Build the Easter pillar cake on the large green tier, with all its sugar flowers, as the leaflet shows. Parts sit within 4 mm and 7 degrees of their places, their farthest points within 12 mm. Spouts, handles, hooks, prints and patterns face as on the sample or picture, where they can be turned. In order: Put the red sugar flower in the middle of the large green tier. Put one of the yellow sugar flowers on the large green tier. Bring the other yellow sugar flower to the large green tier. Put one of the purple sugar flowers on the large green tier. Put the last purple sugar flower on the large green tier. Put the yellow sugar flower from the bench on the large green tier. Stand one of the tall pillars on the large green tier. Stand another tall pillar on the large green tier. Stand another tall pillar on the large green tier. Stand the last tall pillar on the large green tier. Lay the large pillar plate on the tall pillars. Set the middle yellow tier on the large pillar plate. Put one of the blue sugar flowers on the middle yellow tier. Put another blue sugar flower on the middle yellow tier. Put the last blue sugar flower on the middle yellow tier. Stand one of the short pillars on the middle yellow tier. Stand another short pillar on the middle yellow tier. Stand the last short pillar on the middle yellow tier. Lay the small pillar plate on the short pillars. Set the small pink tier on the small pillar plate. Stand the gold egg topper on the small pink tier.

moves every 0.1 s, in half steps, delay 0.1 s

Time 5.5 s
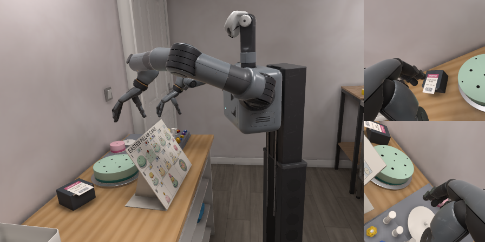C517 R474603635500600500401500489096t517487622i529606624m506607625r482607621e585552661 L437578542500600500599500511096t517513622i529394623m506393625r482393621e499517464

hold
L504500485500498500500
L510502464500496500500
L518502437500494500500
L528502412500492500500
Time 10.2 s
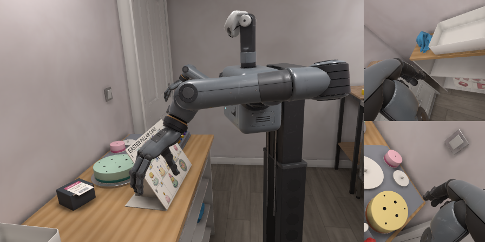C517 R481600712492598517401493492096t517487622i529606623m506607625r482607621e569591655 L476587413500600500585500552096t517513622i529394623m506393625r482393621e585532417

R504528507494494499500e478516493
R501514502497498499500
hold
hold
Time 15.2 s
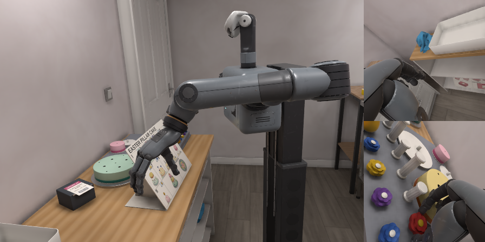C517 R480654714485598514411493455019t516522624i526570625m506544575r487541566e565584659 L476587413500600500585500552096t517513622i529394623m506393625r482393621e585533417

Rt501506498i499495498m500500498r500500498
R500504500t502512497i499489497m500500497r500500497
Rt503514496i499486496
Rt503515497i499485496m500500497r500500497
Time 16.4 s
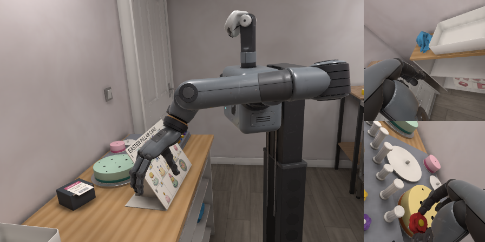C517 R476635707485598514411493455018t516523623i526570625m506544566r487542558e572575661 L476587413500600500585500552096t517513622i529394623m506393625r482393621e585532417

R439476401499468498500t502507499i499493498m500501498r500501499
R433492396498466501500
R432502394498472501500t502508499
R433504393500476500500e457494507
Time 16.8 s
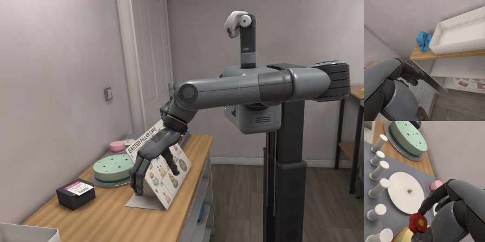C517 R463630686483598511422493437019t517522624i526570624m506545564r486543557e569571663 L476587413500600500585500552096t517513622i529394623m506393625r482393621e585533417

R434502390500478500500t501509498i499491498e450492507
R434502390498478501500t502511498i499490498e445500503
R432502391498476501500t502513497i499488497e438504501
R432502391498476501500t502514497i499487497
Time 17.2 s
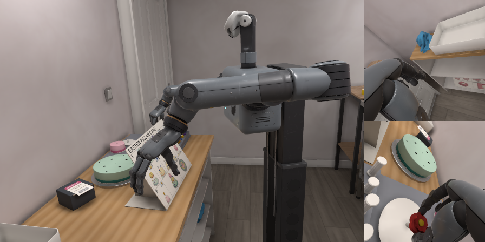C517 R448631662482598508434494425018t516523623i526570625m506545563r486543557e558571664 L476587413500600500585500552096t517513622i529394623m506393625r482393621e585533417

R433504393498478501500t503515497i499485496
R432502391500478500500
R432502391501476502500
R431502390499476503500
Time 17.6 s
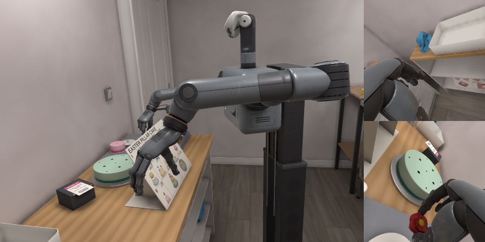C517 R433631638481598505448494415018t516523623i526569625m506545563r486543557e542574662 L476587413500600500585500552096t517513622i529394623m506393625r482393621e585533417

R432502391498478501500 L500500500
R432502391498478501500
R432502391499476503500
R434502390501476502500
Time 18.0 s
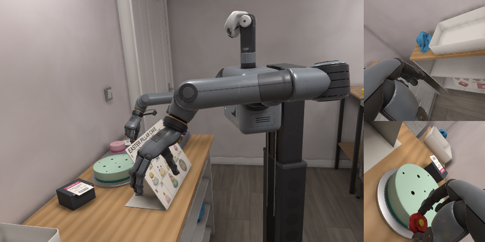C517 R416633611480598500466493406018t516523623i526569625m506545563r486543557e518584650 L476587413500600500585500552096t517513622i529394623m506393625r482393621e585533417

R435500392500478500500
R442500406498478501500
R453500423499480503500
R466502446501486502500
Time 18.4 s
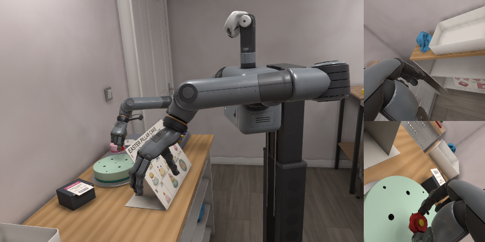C517 R405633592480598497481493402018t516523623i526569625m506545563r486543557e504586637 L476587413500600500585500552096t517513622i529394623m506393625r482393621e585533417

R477504462500492500500
R484512472t503513497i499488497
R486518478t502508499i499492499r500500499
R491512487t502506499i499494499
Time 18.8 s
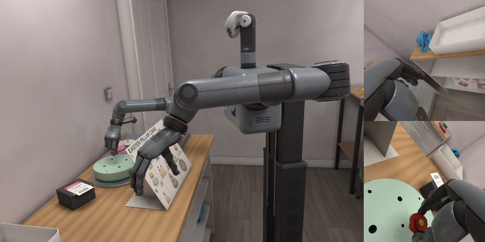C517 R400635584481598496486493401018t516523623i526569625m506545563r486543557e496585628 L476587413500600500585500552096t517513622i529394623m506393625r482393621e585533417

hold
Rm500500501r500500501
hold
R501500502
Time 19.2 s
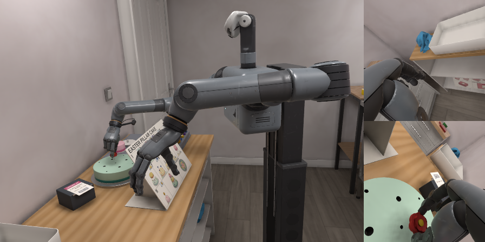C517 R399636583480598496486493401019t517523624i526570625m506545564r486543557e495585626 L476587413500600500585500552096t517513622i529394623m506393625r482393621e585533417

hold
Re497486507
Re494470516
Re492462520
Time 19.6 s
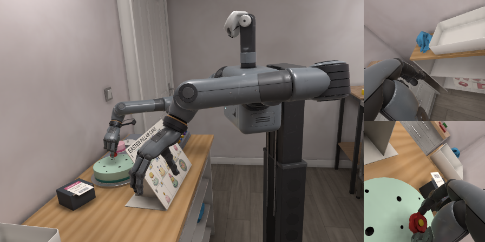C517 R399636582480598496486493401019t517523624i526570625m506545564r486543557e495584626 L476587413500600500585500552096t517513622i529394623m506393625r482393621e585533417

Re492460517
Re493458514
R500500500e489458509
Re490458507
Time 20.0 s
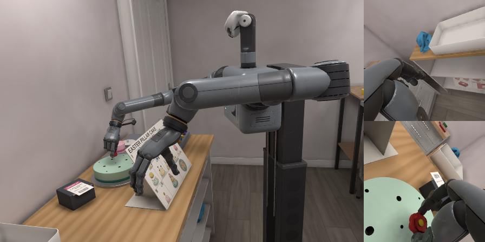C517 R399636583480598496486493401019t517523624i526570625m506545564r486543557e493576630 L476587413500600500585500552096t517513622i529394623m506393625r482393621e585532417

Re489460502
R501500502
hold
hold
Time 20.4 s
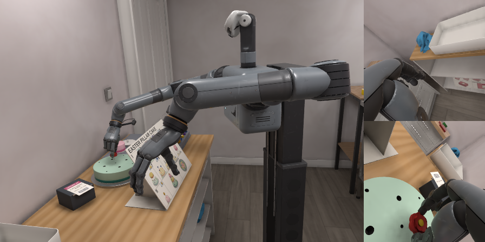C517 R399636583480598496486493401019t517523624i526570625m506545564r486543557e491568631 L476587413500600500585500552096t517513622i529394623m506393625r482393621e585532417

hold
hold
R502508496
R504516495
R504516495e499500498
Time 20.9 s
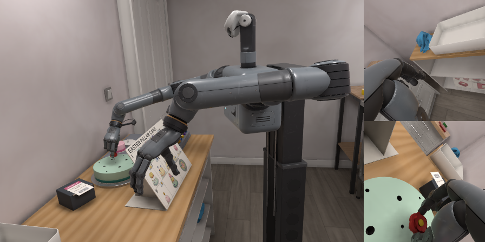C517 R399637582480598496486493401019t517523624i526570625m506545564r486543557e491569631 L476587413500600500585500552096t517513622i529394623m506393625r482393621e585532417

R502514496
R502512499
R502510499
R500504500
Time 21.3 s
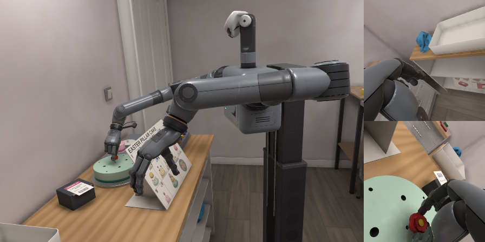C517 R399640582480598496486493401019t517523624i526570625m506545564r486543557e491569630 L476587413500600500585500552096t517513622i529394623m506393625r482393621e585533417

hold
hold
R498508501500494500500
R498514501500488500500
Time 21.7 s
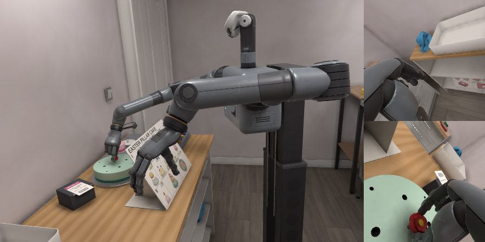C517 R399641582480598496486493401019t517523624i526570625m506545564r486543557e491570630 L476587413500600500585500552096t517513622i529394623m506393625r482393621e585533417

R500518500500486500500
R500520500500486500500t501508499i499492498
R500520500500490500500t501510498i499490497m500500499
R500518500t502511498i499489497r500500499
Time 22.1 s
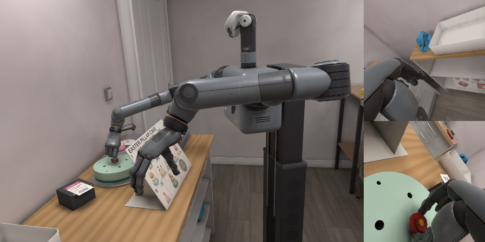C517 R399644582481598494496493400019t516522624i526569625m506545564r486543557e489572625 L476587413500600500585500552096t517513622i529394623m506393625r482393621e585533417

R500514500t502513497i499488497
Rt503515497i499487497
R500508500i499486496
hold
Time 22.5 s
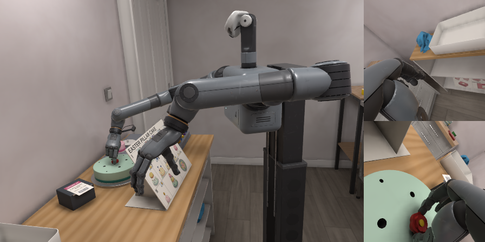C517 R399646581480598494497493400018t516523623i526569624m506545563r486543556e488573624 L476587413500600500585500552096t517513622i529394623m506393625r482393621e585533417

Rt503511498i499489497
R500504500t501504499i500496499
R500502500t500499500i500501500
Rt500499500i500502500
R500498500t500498500i500502500
R501478502t500498500i500502500
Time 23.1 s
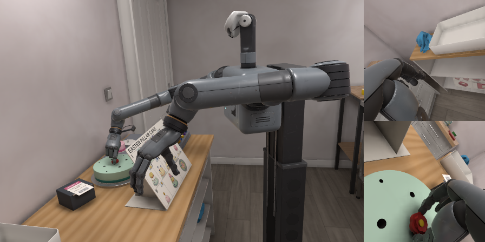C517 R399645581481598494497493400021t515521623i526571624m506545563r486543556e488573624 L476587413500600500585500552096t517513622i529394623m506393625r482393621e585533417

R502456506t501494500i501505500m500500502r500499502
R513440523i501505500m500499505r500499505
R530438545t501500500i500500501m500498507r500497506e527460562
R549456573500496500500i500498500m500499508r500498506
